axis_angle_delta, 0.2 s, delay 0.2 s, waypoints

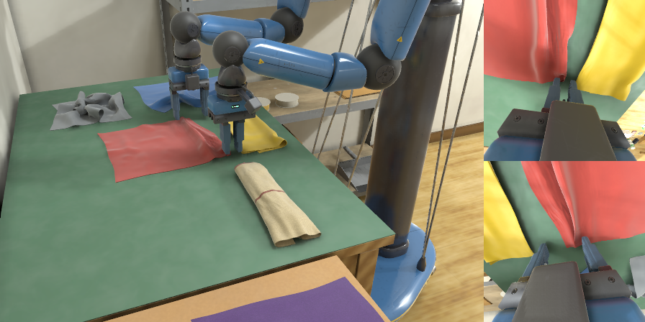R 501 -116 823, 2 0 -100, 100 0 2, 67. L 466 109 824, 1 0 -100, -100 0 -1, 19. Base. Camera 767 962 1312, -31 -81 -50, -93 36 -2

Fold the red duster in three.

right position: 0.8 0.2 1.2; rotation: -0.43 -0.81 -0.40 0.1; gripper: 3.9
left position: 1.6 -0.4 1.4; rotation: -0.18 -0.98 -0.02 0.6; gripper: 2.9
base: 0.0 0.1 0.0
